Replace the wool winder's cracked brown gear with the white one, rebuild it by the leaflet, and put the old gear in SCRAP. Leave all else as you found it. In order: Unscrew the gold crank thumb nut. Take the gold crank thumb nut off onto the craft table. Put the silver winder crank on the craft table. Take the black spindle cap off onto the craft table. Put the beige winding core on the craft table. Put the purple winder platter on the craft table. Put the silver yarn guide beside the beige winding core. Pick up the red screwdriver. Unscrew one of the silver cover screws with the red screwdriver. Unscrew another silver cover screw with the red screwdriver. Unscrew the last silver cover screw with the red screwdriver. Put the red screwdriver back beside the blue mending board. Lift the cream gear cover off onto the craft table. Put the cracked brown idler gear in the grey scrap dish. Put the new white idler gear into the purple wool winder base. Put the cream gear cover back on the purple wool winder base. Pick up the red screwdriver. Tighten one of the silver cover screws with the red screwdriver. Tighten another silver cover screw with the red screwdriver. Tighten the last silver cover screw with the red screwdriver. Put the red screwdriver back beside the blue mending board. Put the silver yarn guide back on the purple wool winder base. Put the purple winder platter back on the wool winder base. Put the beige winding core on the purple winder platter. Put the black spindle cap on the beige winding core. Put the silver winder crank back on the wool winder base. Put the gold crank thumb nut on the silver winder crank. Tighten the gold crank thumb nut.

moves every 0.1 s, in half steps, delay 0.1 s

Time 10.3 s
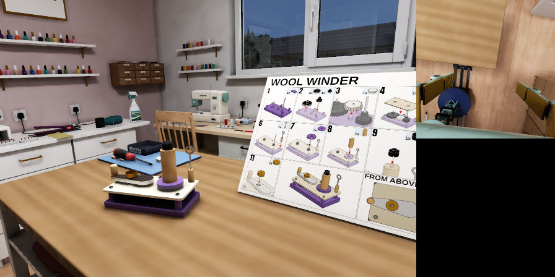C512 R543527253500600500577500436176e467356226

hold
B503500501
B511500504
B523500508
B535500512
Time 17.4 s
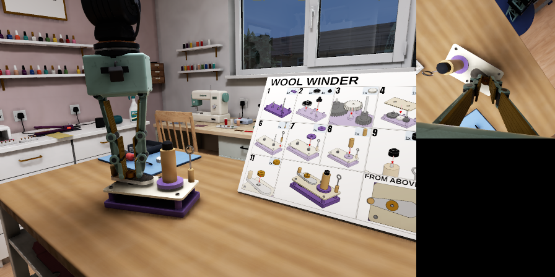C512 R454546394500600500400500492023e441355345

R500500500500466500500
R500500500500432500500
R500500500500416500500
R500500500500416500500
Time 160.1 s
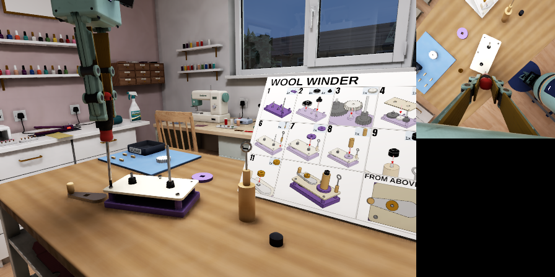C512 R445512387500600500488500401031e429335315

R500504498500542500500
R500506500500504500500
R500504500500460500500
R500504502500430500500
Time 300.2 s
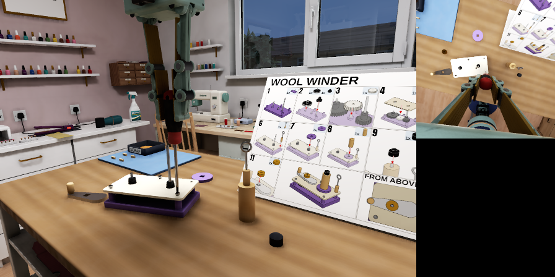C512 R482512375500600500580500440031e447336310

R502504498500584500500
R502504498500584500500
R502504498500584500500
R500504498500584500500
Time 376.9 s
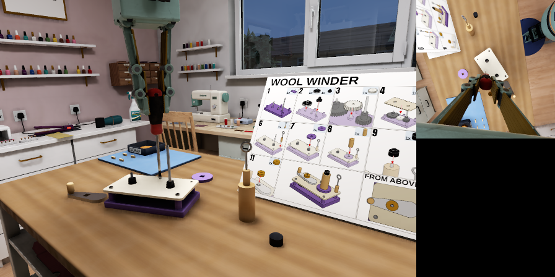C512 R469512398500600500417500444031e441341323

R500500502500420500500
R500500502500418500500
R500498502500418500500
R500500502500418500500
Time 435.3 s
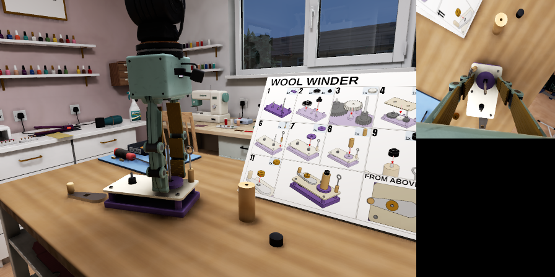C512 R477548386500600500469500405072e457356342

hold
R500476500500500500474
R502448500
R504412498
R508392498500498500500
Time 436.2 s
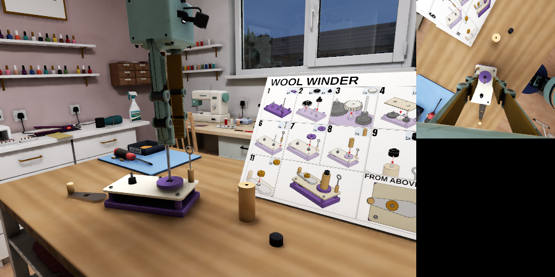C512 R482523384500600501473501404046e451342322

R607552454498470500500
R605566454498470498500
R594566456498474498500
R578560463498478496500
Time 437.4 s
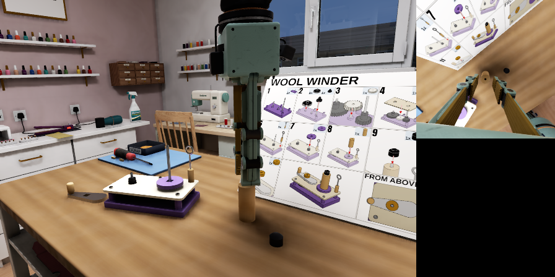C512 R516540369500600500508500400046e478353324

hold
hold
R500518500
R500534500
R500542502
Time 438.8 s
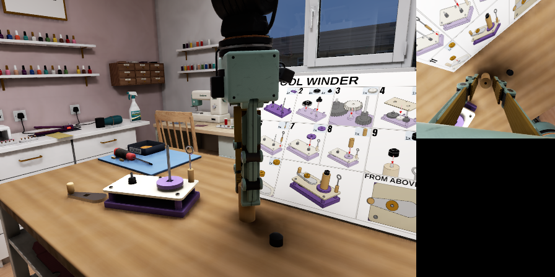C512 R516550369500600500508500400046e483359329

hold
R500500500500500500464
hold
hold
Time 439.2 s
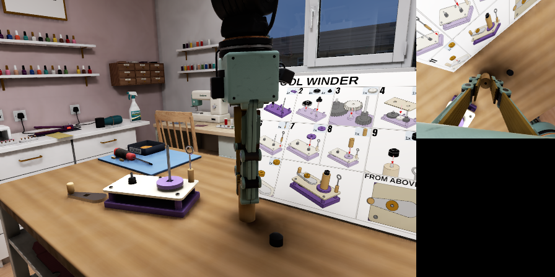C512 R516550369500600500508500400028e483360330

hold
R498488500
R494472502500498500500
R479450509500488500500
R459434518500476500500
R439420526498466500500
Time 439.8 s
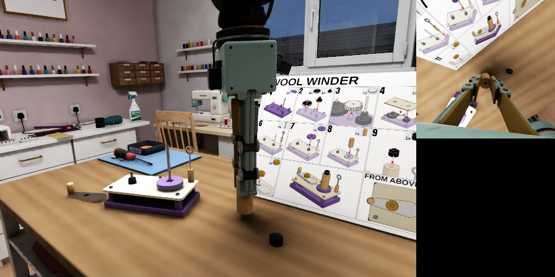C512 R514545370500600501511501401028e479356327

R428414532498460502500
R422414535498454502500
R420416537498452504500
R416422539500452504500
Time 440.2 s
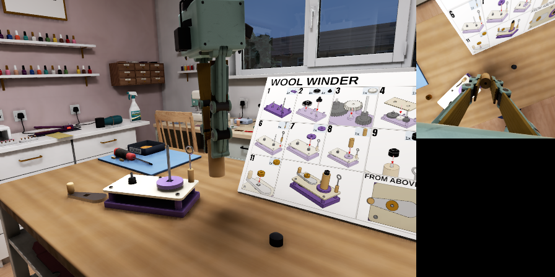C512 R500527376502600500539499408028e462345321

R418432537500454504500
R424450534500458504500
R436472530498464506500
R457500521498474506500
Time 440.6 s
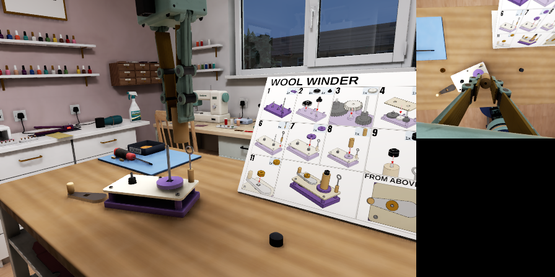C512 R483513383502600500567499426028e447338315

R479516511500486504500
R492516504
hold
hold
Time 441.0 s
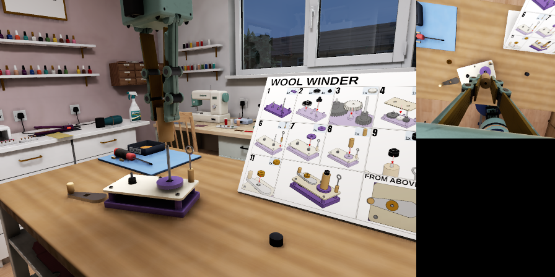C512 R477514386501600499576499435028e445339318

hold
hold
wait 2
R500522500
R502546502
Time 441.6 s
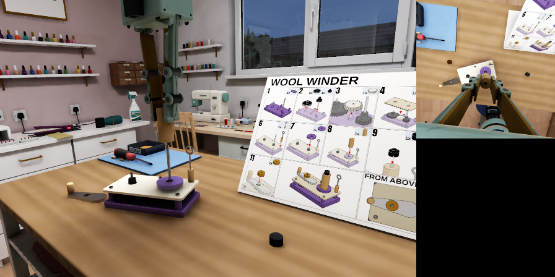C512 R477514386500600500576500435028e445339318

R502570502
R500578500
R500572500
R500558500
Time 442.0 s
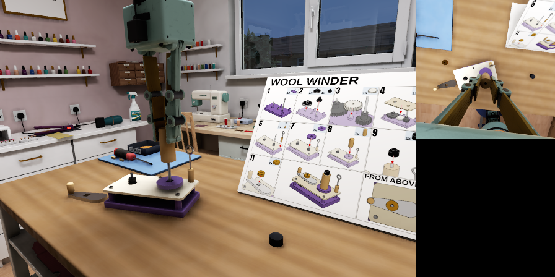C512 R477527386500600499576500435028e450345327

R500534498
R500520500
R500508500
hold
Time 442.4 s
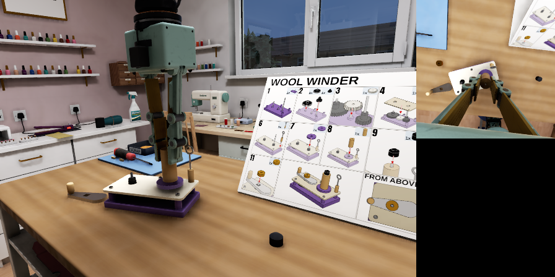C512 R477536386500600500576500435028e452349333

hold
R500500498500502500517
hold
hold
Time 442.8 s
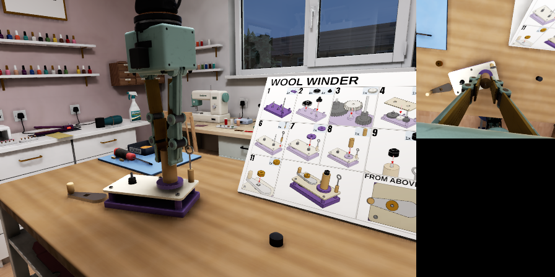C512 R477536386500600500575500434028e453349333

hold
hold
hold
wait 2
R500480500
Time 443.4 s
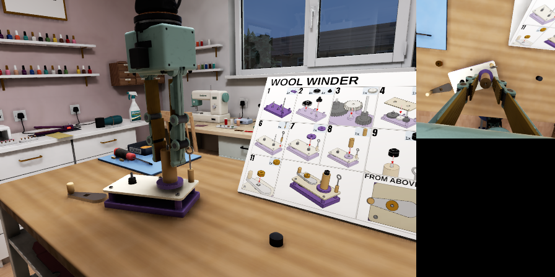C512 R477536386500600500575500434046e453349333

R504458496
R521436483500502500500
R540434470500506500490
R565460450500510502500
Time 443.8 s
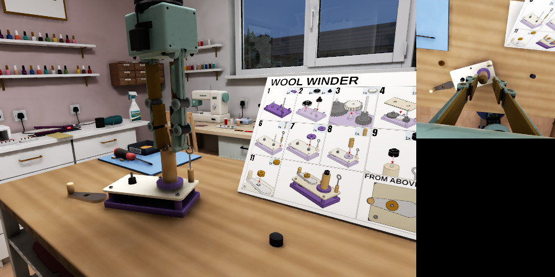C512 R480527384500600500574500433046e451345327

R582496435500512500500
R594532430498514500500
R590550429498514500500
R586564433498512498500
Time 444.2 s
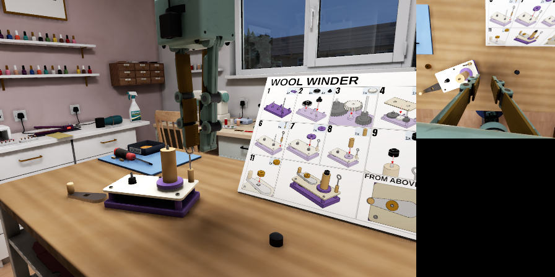C512 R497527371499600501568502427036e459343318

R582570433498512496500
R578574437498512496500
R577574439498512496500
R567568446498510496500
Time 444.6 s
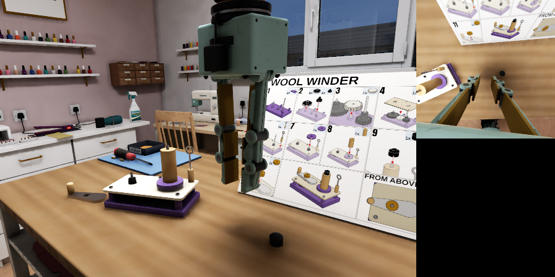C512 R514542357498600501562502421036e477350318

R555560455498508494500
R542544467498506494500
R527530478498504496500
R513514489
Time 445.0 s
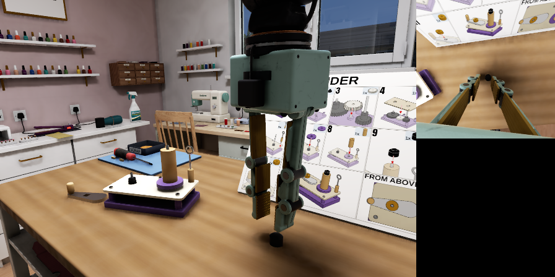C512 R524553349499600501557502418036e492358319

hold
hold
hold
R500502500
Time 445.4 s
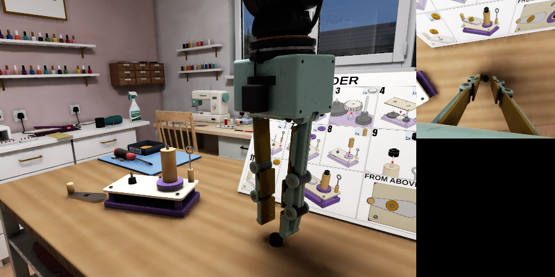C512 R525554348500600500557501418036e493359319

hold
hold
hold
R500518500
R498536498
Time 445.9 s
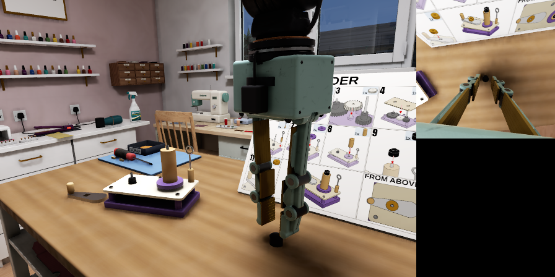C512 R525554348500600500557500418036e493360319

R498538498
R500522500
R500510500
hold
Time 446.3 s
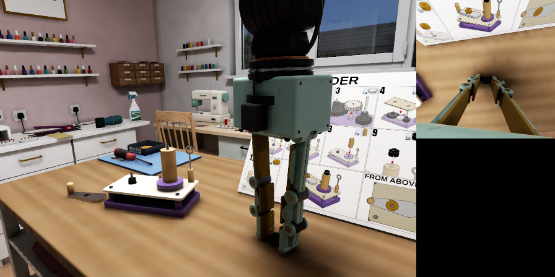C512 R525560348500600500557500418036e497364323

hold
R500500500500500500464
hold
hold
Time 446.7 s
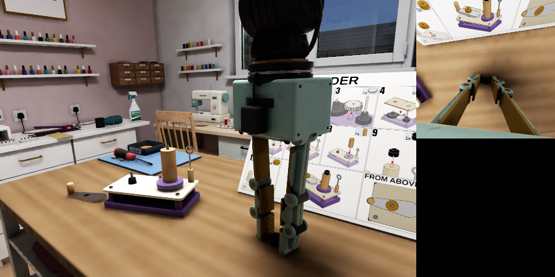C512 R525561348500600500557500418035e497364323

hold
hold
hold
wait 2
R500490502
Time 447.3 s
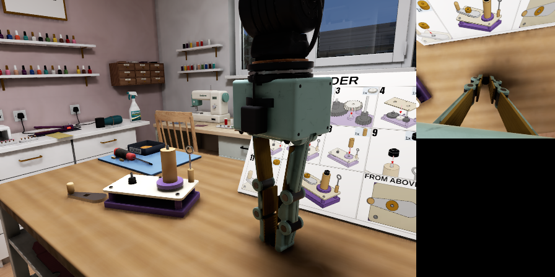C512 R525561348500600500557500418020e497364323

R496476504
R479456517500494500500
R458444533500488500500
R439436548498482500500
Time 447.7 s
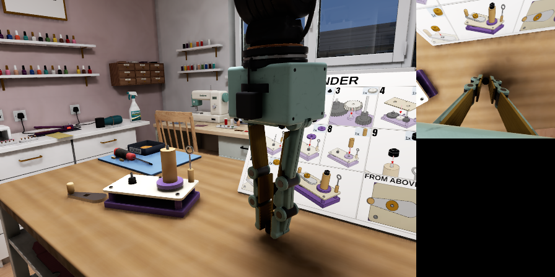C512 R522554351500600500559500419020e493361321

R427434554498478500500
R421436561500474502500
R418438563500474504500
R418442565500474506500
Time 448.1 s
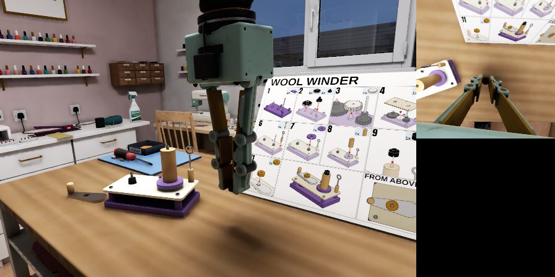C512 R507540362502600500572498430020e475351322

R416444565500476506500
R418448565502474504500
R418452565502474504500
R425462558502478504500
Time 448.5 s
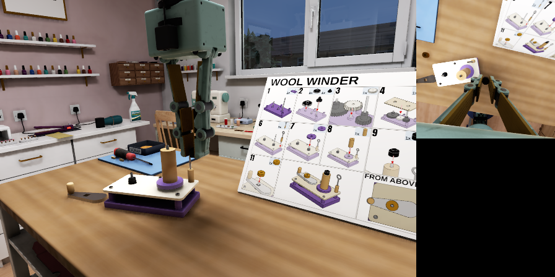C512 R489529376502600499583498445020e458345322

R437474550500482506500
R456492537500486506500
R471502524502490504500
R487506511
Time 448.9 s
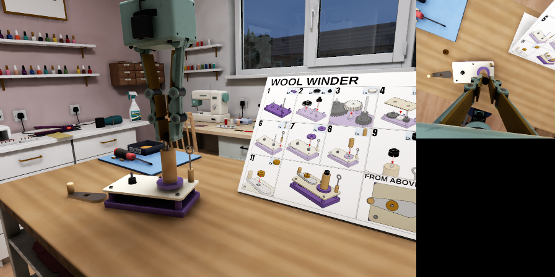C512 R478524385501600499590498455020e449343324

hold
R502502500500500502500
R502500500
hold
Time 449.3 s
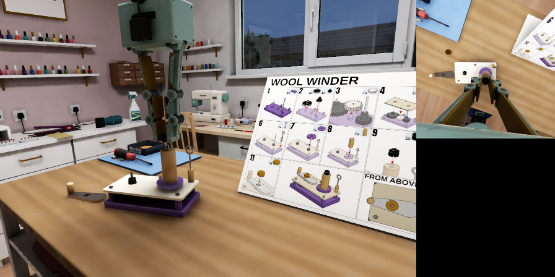C512 R477525386500600500590500457020e449343325

hold
hold
R500508500
R500512500
R500514502
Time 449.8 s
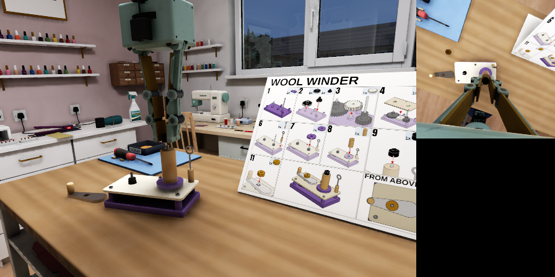C512 R477525386500600500590500457020e449343325

R500510500
hold
hold
hold
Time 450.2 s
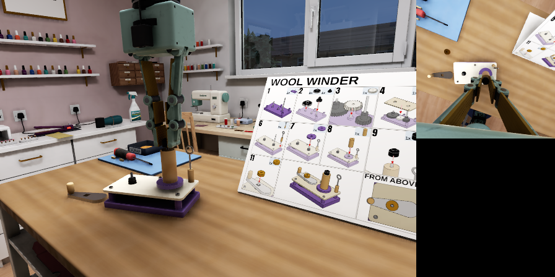C512 R477527386500600500590500457020e450345327

hold
R500508500
R500516500
R500518500
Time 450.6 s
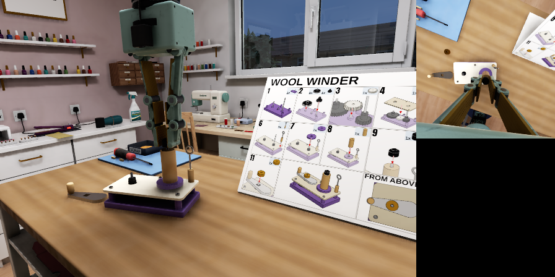C512 R477528386500600500590500457020e450345327

R500512500
R500512500
R500510500
R500504500
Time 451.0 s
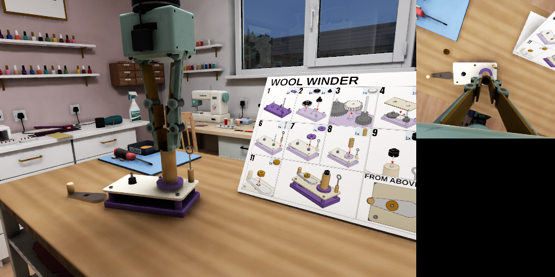C512 R477529386500600500590500457020e450345328

R500496500
R500494500
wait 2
R500494500500500500516
hold
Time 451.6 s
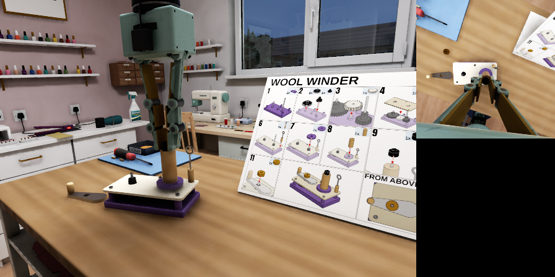C512 R477529386500600500590500457020e450345328

hold
hold
hold
hold
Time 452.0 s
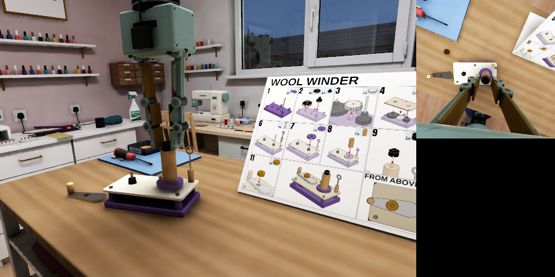C512 R477528386500600500590500457036e450345327

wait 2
R492484502500492500500
R480470505500482500500
R453472511500460500500
R429490518500438500500
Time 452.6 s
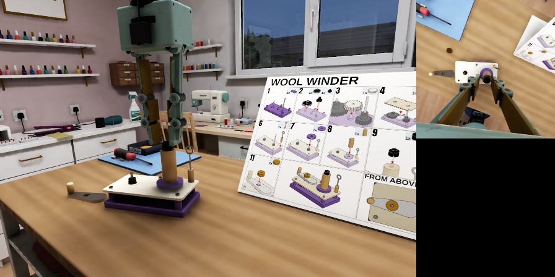C512 R475525387500600500593500462036e448343325

R413508523500426500500
R411520521500424502500
R411532521500422502500
R409538521500422502510
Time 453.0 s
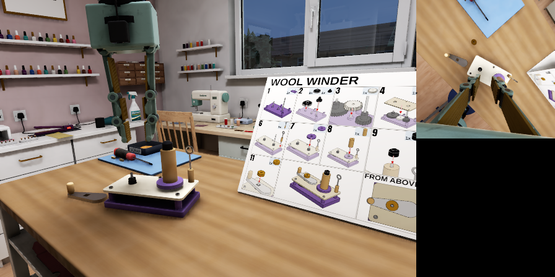C512 R458525391501600500599499511036e438343328

R409542523500424504500
R411546523500424504500
R413552523500424504500
R413554519500426504500
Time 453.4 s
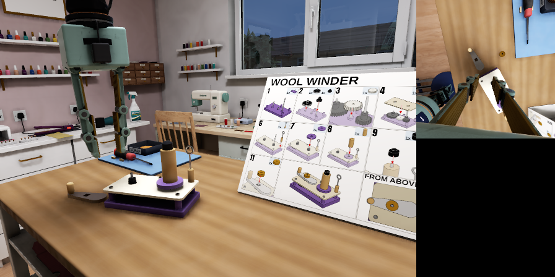C512 R440534396502600499578499563046e429347338

R425554518502436504500
R439550516502448504500
R459542510502464504500
R476532505500480504500
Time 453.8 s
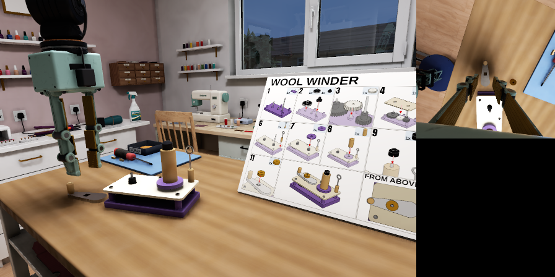C512 R424545400502600499540500592046e419354348

R490516501502492504500
hold
hold
hold
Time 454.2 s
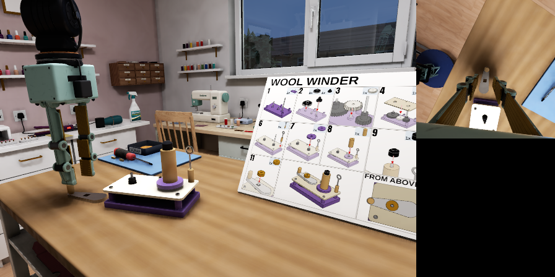C512 R420549400501600500531500595046e418357352

hold
hold
hold
R500520500
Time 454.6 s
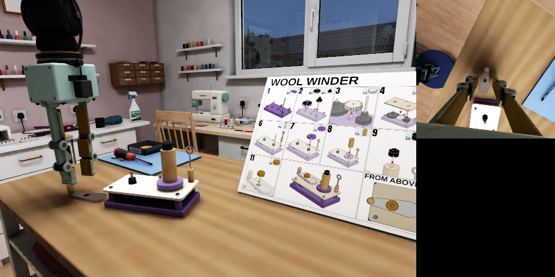C512 R421549400500600500531500595046e418357351

R498540500
R498552502
R500546500
R500532500
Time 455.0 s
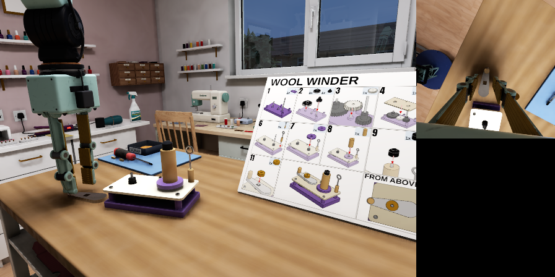C512 R420556400500600500531500595046e418362357

R500520500500500500500
hold
hold
hold
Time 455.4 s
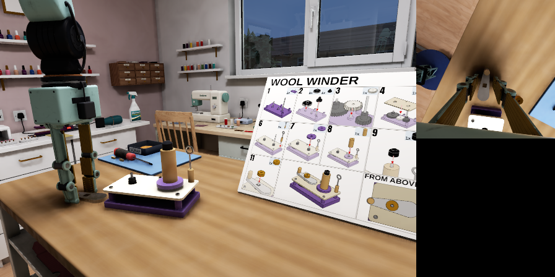C512 R420561401500600500531500595046e419365361

R500502500500500500460
R500500500500500500460
R500500500500500500460
R500500500500500500465
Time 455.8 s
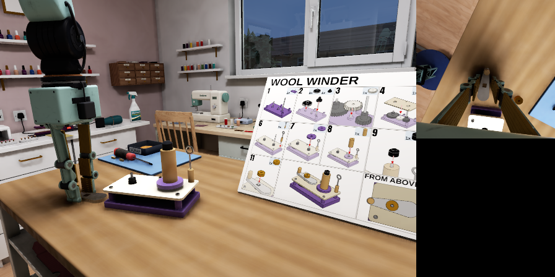C512 R420561401500600500531500595031e419365361

hold
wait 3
R500490500
R500476498
R506450498
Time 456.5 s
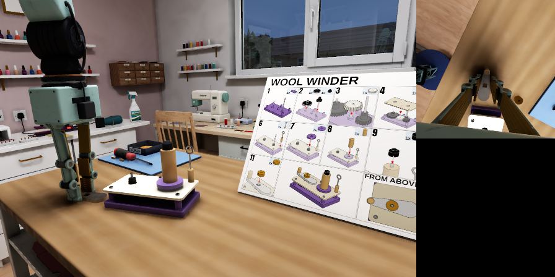C512 R420560401500600500531500595030e419365360

R514430497
R538418492
R561420488
R585440485
